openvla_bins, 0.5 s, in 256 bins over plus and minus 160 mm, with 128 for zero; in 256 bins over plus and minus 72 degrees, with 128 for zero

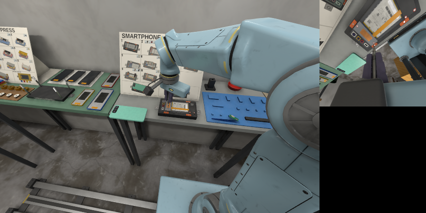R 34 -35 490, 1 69 72, 79 44 -43, 7. Base. Head 8 46. Camera 427, 0 -70 -72

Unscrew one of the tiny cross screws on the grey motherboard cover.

128 130 126 128 63 61 0 128 128 128 128 128
